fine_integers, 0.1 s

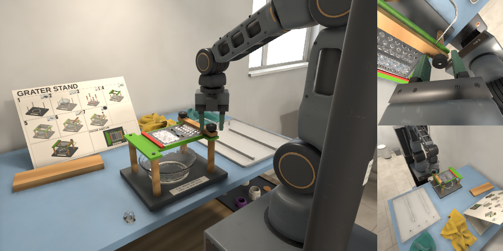R 357 16 1036, 0 0 -100, -67 -75 0, 46. Base. Camera -163 477 1305, 76 -54 -36, -59 -81 -2
35738,1640,103645,-29343,11206,-34,4609,0,0,0

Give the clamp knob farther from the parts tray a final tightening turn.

35735,1640,103415,-29344,11207,-35,4609,4,0,5
